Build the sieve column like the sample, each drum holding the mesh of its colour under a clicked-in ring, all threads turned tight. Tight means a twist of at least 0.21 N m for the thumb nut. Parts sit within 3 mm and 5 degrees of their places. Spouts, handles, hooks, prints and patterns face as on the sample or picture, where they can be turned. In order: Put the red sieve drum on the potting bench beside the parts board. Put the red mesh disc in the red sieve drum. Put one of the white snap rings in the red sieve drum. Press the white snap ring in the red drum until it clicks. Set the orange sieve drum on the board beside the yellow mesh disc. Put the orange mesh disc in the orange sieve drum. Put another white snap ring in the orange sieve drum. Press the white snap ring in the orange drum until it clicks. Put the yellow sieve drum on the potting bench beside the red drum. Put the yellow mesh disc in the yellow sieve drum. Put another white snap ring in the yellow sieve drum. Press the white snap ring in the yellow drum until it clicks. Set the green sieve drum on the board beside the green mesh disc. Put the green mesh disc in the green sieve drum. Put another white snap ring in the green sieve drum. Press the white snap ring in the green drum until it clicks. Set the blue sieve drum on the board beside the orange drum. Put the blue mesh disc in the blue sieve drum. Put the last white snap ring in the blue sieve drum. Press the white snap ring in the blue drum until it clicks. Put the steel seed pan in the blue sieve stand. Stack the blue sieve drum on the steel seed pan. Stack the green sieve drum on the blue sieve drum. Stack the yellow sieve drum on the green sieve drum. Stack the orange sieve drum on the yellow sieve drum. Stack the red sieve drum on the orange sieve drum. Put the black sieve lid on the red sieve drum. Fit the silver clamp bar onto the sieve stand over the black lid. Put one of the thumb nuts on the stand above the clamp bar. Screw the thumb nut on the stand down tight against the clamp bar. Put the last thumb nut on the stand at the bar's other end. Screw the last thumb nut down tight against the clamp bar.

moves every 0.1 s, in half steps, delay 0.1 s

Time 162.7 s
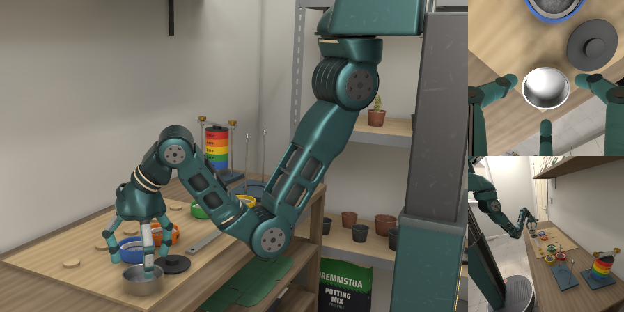C514 R456612475500600500599500484091t500447653i547527653m454527653e517602487

R501536498
R500534500
R500522500
hold
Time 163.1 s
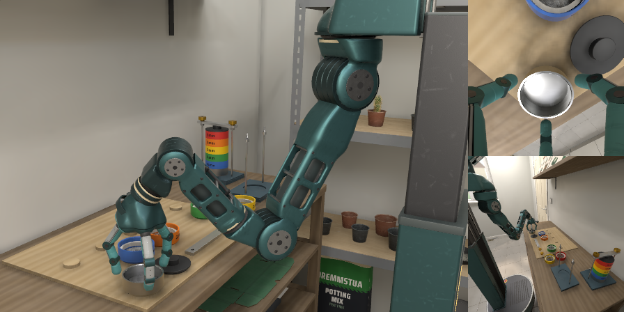C514 R456619474500600501599500484091t500447653i547527653m454527653e520604488

hold
hold
Rt500505500i496497500m505497500
Rt500511500i491495500m510494500
Rt500511500i490494500m510494500
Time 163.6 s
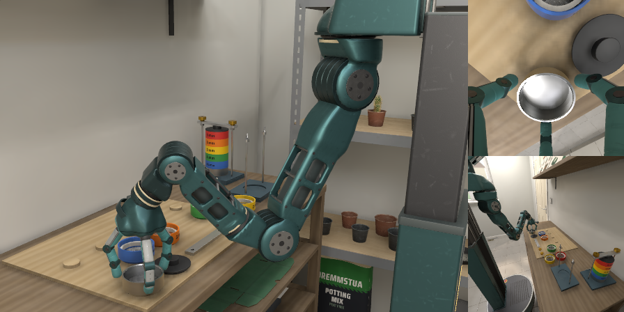C514 R456620474500600500599500484087t500449653i545526653m455526653e521605488

Rt500511500i490494500m509495500
Rt500504499i495497499m505497499
Rt500509497i489494497m512493497
Rt500514496i483490495m518489495
hold
R501490502i484491496
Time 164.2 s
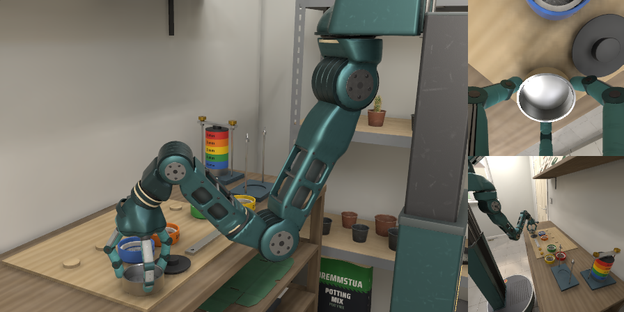C514 R456620474500600500599500484075t500454652i540523652m460523652e521605488

R501476504
R499460517500504500500
R498452536500510500500
R498456561500514500500
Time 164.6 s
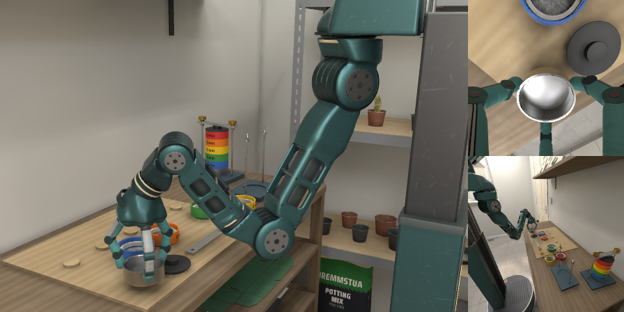C514 R456614477500600500598500483075t500454652i540523652m460523652e519604488

R499468586500518500500
R499478601500524500500
R498482605500528500500
R498482605500530500500
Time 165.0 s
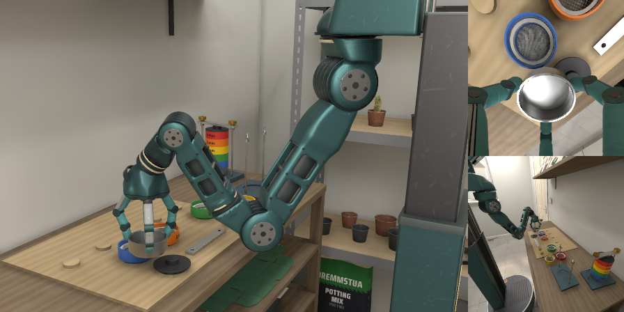C514 R456608495500600500595500468075t500454652i540523652m460523652e514602494

R498484605502530499500
R496484604502532499500
R498484603500532500500
R498484605500534500500
